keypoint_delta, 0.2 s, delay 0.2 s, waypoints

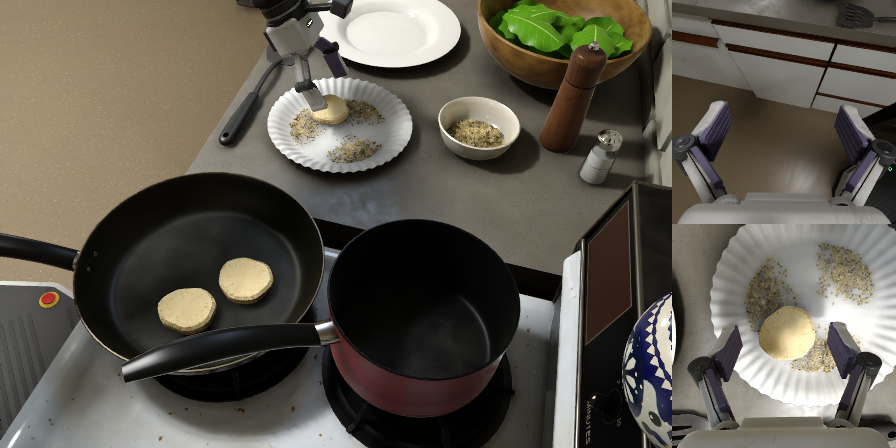R 1 591 783, 48 86 -18, -36 0 -93, 81. L -400 426 1171, 78 62 -1, -7 8 -99, 96. Camera 647, 1 76 65, 100 -2 0

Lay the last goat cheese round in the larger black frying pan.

R504528496500500501500500501 L500500499501500501501500501
